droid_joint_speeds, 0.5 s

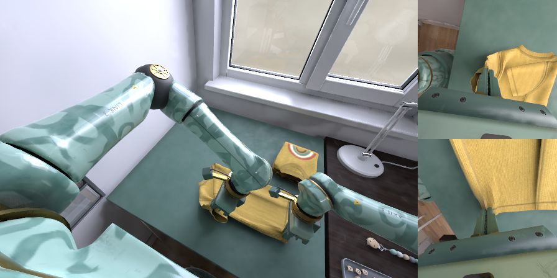R joints 71 34 -95 105 -135 97 -47, 363 -131 32, -23 0 -97, 97 -1 -23, 2. L joints 97 11 -121 107 121 -97 34, 333 102 85, -17 36 -92, 98 2 -17, 2. Torso joints 313. Base. Camera 148 34 598, 61 29 -73, 43 -90 0

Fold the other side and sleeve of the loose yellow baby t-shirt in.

[0.03, -0.08, 0.01, -0.26, 0.24, 0.10, -0.26, 0.98, -0.02, -0.01, 0.07, -0.37, 0.27, -0.15, -0.37, 0.98, 0.000, 0.000, 0.000, 0.000]
